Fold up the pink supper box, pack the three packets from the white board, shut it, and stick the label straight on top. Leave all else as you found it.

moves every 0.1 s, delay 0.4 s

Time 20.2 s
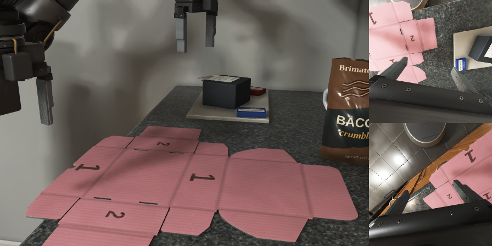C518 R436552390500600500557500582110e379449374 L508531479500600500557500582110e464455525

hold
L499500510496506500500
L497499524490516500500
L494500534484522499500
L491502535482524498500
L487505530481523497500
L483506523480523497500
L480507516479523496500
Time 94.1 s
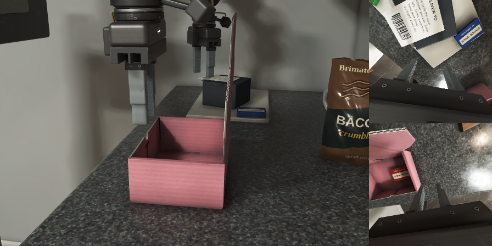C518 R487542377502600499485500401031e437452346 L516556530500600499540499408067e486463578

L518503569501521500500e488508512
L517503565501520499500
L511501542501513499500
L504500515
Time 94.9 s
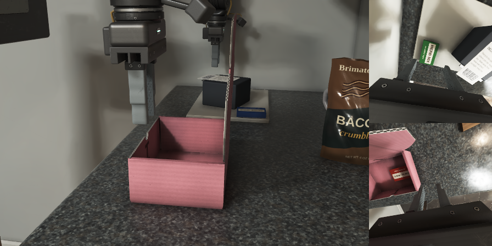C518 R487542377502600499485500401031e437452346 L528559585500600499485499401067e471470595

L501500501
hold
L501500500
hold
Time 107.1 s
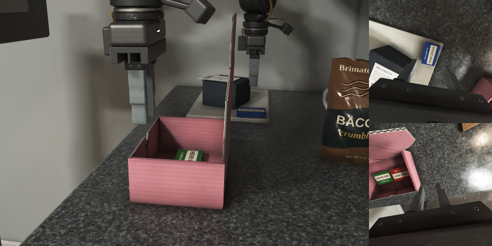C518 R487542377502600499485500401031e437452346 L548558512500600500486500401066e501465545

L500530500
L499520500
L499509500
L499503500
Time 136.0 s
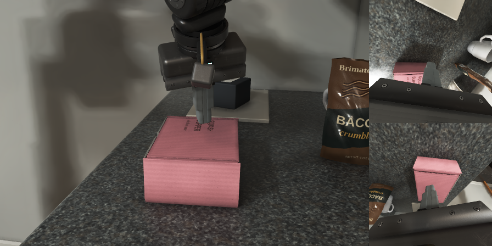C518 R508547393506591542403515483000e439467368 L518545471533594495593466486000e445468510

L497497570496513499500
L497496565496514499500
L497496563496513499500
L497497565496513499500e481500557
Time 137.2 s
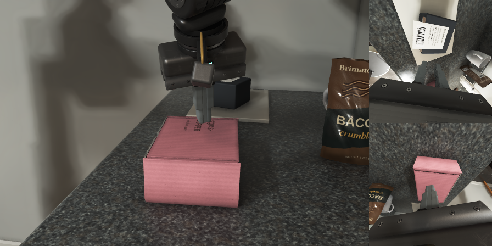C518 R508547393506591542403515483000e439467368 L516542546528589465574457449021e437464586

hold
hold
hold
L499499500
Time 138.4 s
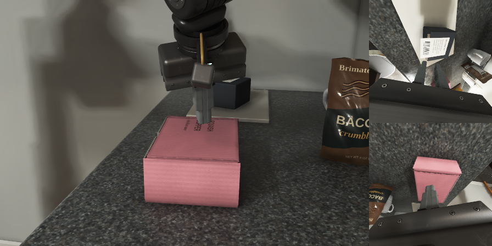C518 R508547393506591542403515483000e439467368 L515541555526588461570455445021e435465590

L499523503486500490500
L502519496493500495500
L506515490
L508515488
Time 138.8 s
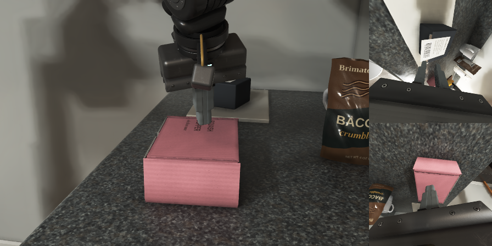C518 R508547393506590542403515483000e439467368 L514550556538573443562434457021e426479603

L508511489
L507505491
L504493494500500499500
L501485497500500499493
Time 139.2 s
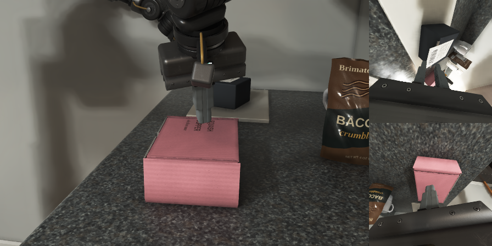C518 R508547393506591542403515483000e439467368 L515559555544561434555424467021e423491605

L501487498
L500495499
L500499500500500500495
hold
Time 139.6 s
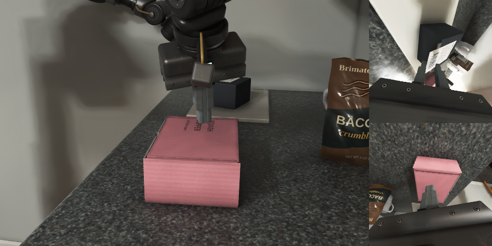C518 R508547393506591542403515483000e439467368 L518560552545561434555423467021e426491603

L499500501500500500497
hold
L500500499500500500497
L500499499
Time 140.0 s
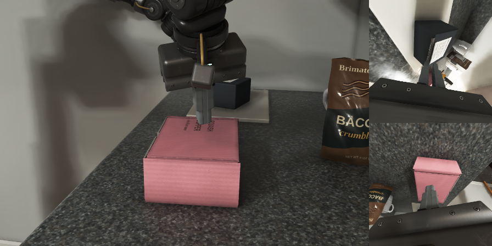C518 R508547393506591542403515483000e439467368 L518558551544561434555423467009e426491603

hold
hold
hold
L498492501
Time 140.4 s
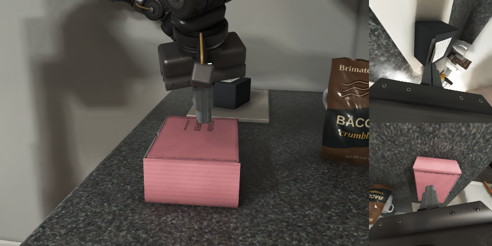C518 R508547393506591542403515483000e439467368 L518558552545561434555423467000e426491603

L497484501
L496477502
L497472501e495482506
L498467499e496477505
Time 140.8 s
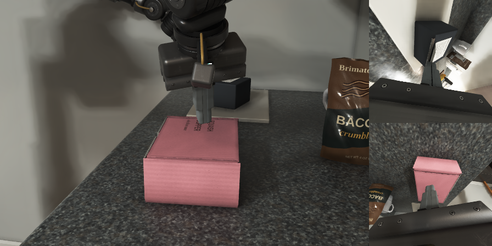C518 R508547393506591542403515483000e439467368 L518558552545561434555423467000e425491603

L499466494
L499472483500499500500
L498479469500497500500
L497489455500496501500
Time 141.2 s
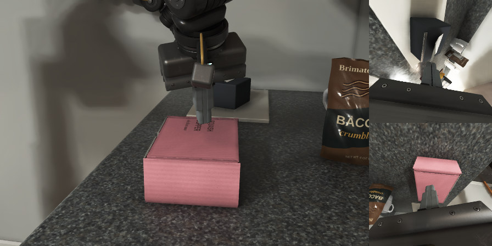C518 R508547393506591542403515483000e439467368 L517549552545560434555423467000e424486606

L495497444500495501500
L494501437500495500500
Re500500499 L495501436500495500500e519500478
L495501436500495500500e522498473
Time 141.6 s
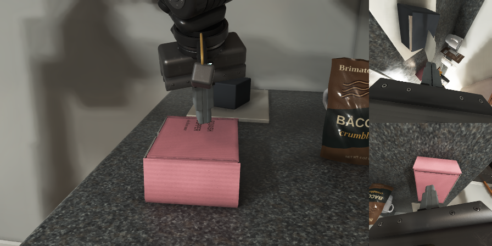C518 R508547393506591542403515483000e439467368 L516537545546560435556423468000e423479606

L494501436500495500500
L493501437500495501500
L493501436500495501500
L494501438500494500500e525500455
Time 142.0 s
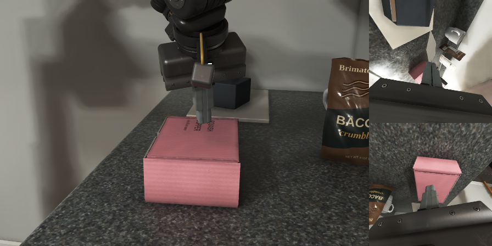C518 R508547393506591542403515483000e439467368 L514537521550561439558424472000e429479599

L494502438500494500500e523500451
L494501437500495500500e522498446
L494502436500495500500
L494500437501495500500
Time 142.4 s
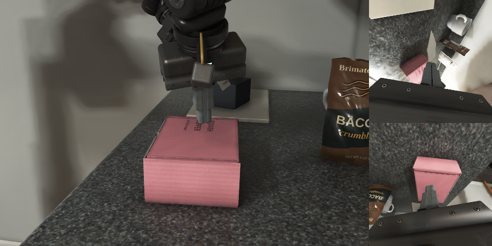C518 R508547393506591542403515483000e439467368 L511537494554561443561424477000e439480584

L493502437501494501500
L494500437500494500500e507502434
L494501437500495500500e501502433
L494501437500495500500e495502431
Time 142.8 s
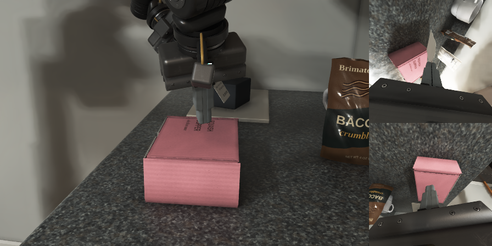C518 R508547393506591542403515483000e439467368 L509538467558561447563424481000e448479562

L494501437500494500500e490503428
L493501437500494500500
L493501442500495500500
L495501463
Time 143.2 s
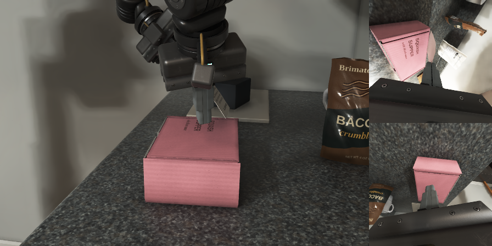C518 R508547393506591542403515483000e439467368 L506539441562562452565425486000e450481534

L498499488500499500500
L501499502
hold
hold
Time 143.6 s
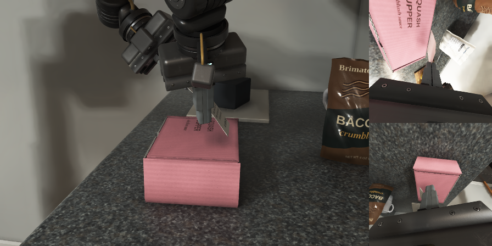C518 R508547393506591542403515483000e439467368 L503539414565563457566425491000e444483505

hold
hold
L501500499
L501500500
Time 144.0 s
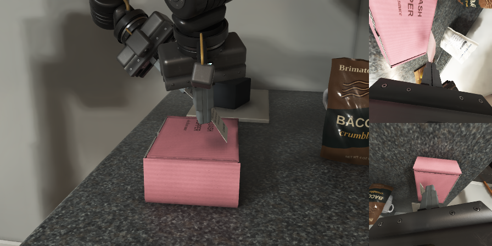C518 R508547393506591542403515483000e439467368 L503539411565563458566425492000e442483501

hold
hold
hold
hold
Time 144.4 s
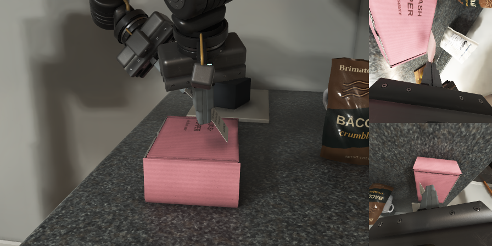C518 R508547393506590542403515483000e439467368 L503539411565563458566425492000e442483501

R501501502501500500500 L500506500
R502503505502499500500 L499512501
R503504507502499500500 L494516502
R503504507502499500500 L490517502
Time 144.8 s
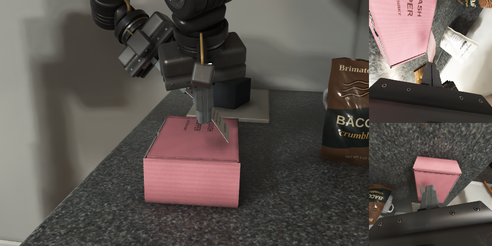C518 R508547393506591542403515483000e439467368 L503539411565563458566425492000e442483500

R502504507502500499500 L487519502
R502504506503500499500 L485522502
R502503505 L487522501e500512503
R502503506502499500500 L491521501e499511501
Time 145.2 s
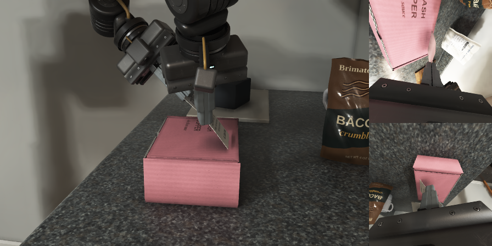C518 R509548394506590544403515483000e440469369 L502543411565563458566425492000e442486501

R503504506502499500500 L495518501e498509498
R502504506503499500500 L498516501
R502502504 L499509500
hold
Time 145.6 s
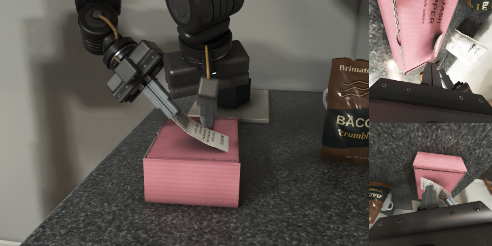C518 R510550397506588547403516483000e440471370 L497552412565563458566425492000e442491502

hold
hold
hold
hold
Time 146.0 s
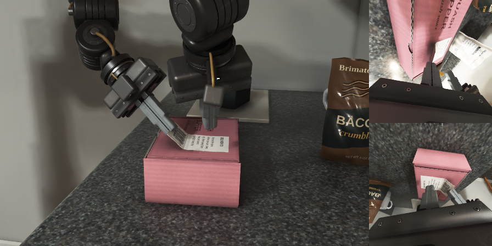C518 R511551399506586550403517482000e441473371 L496559412565563458566425492000e442495502

L501500501
L501499502
hold
hold
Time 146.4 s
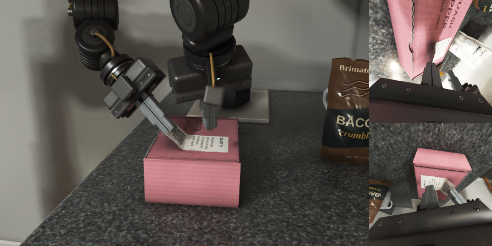C518 R511551399506586550403517482000e441474371 L495559412565563458566425492000e442495502

hold
R505508516
R510517532
R511522537
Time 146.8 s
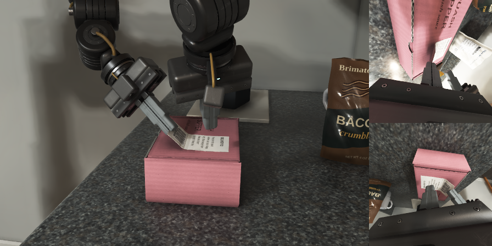C518 R511551399506586550403517482000e441473371 L496558412565563458566425492000e442495502

R510521531
R506520517
R502518505
R500511499
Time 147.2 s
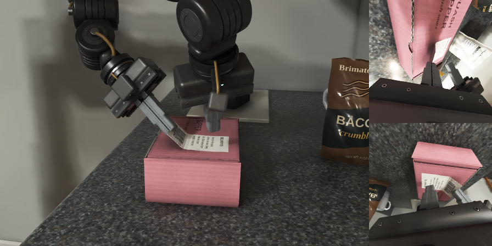C518 R514556407506586550403517482000e444477376 L496558412565563458566425492000e442495502

L499500499500500501516
R500505500 L500500499
L500499498
L497497499
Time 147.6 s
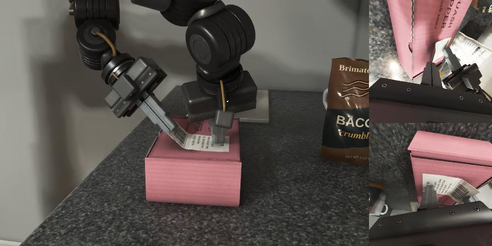C518 R516563414506586550403517482000e446484385 L496558412566563458566425492000e442495502

L493495502
L490493507
R499503500 L488491513500500500534
R498496500 L493490528
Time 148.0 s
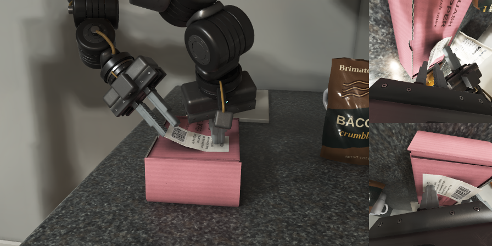C518 R516563413506586550403517482000e446484385 L495558412565563458567426492016e442495502

R494489500 L500487542e514487542
R482488502 L504485552e514486551
R470494504 L504483558e512485557
R474505503 L504484558e509486558
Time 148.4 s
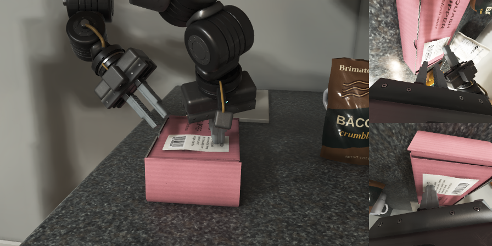C518 R516563413506586550403517482000e446484384 L490554416565563458567426492023e444493506

R487514501 L505484557500500500500e504484557
R497514500 L507486557e500487557
R501505501 L508486557e497487556
R499496501 L505489545e496491544
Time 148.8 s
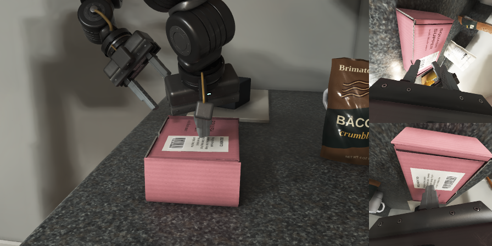C518 R508560415506587550403517482000e442479373 L492548438565563458566426492050e449488526

R496488501 L503492529e496494529
R484487501 L502496513e497498514
R471495501 Le499499504
R475508501 L499500499
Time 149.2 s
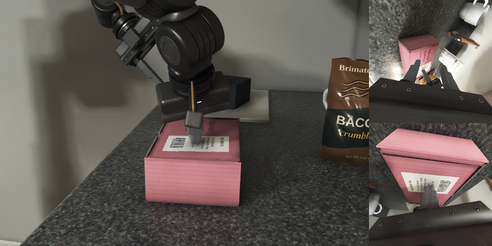C518 R506563414506587550403517482000e441481370 L494542461565563457566426492050e450482550

R488517501
R497515502
R501504502
R500492500
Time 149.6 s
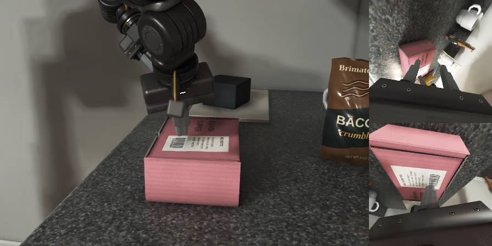C518 R498560415506587550403517482000e437478362 L495540466565563457567426492050e449480558

R499480495500500500540
R497469480500500500540
R493466466500500500540
R490467455500500500540e481476477
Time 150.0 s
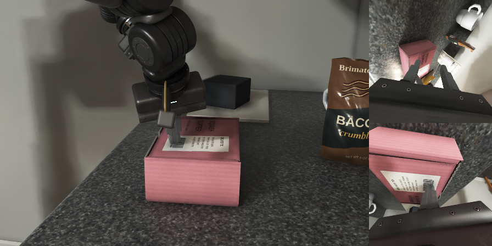C518 R496563416506587550403517482000e436480360 L495540466565563458566426492050e449480558

R489471449500500500533e479478476
R490473448e480479480
R491475450
R493481463
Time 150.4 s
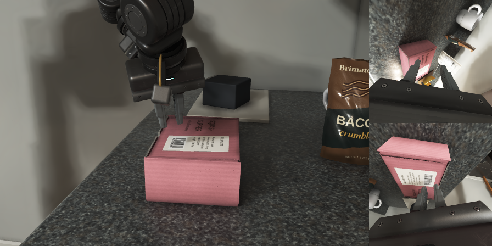C518 R494550403506587550403517482032e430471352 L495540466565563457567426492050e449480558

R495487476
R498494490
R500498498
hold
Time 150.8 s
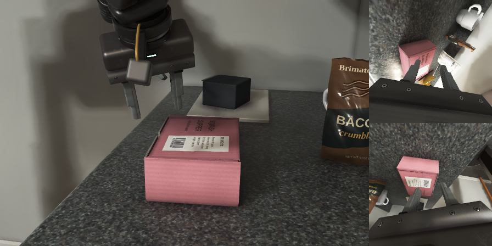C518 R490540385507586550403517482051e423465346 L495541466565563458567426492050e449481558

hold
hold
hold
hold
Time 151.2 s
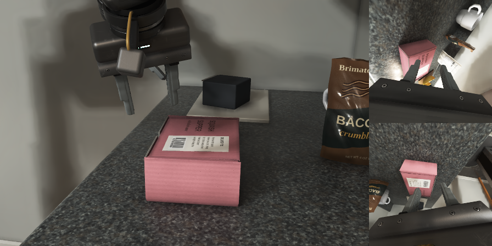C518 R489538381506587550403517482051e421463344 L495541466565563458567426492050e449480558

hold
hold
hold
hold
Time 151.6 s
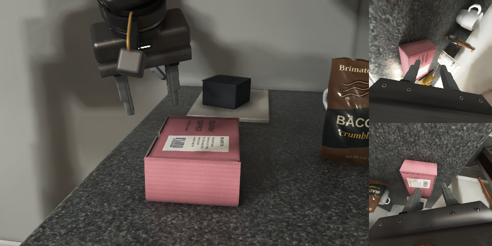C518 R489538381506587550403517482051e421463344 L495540466565563458567426492050e449480558

hold
hold
hold
hold
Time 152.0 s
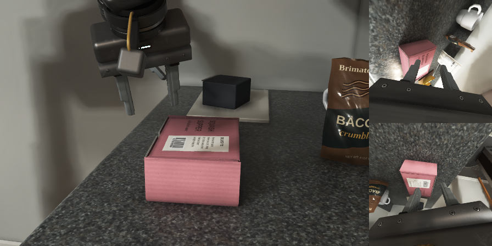C518 R489538381506587550403517482051e421463344 L495541466565563458567426492050e449480558

done
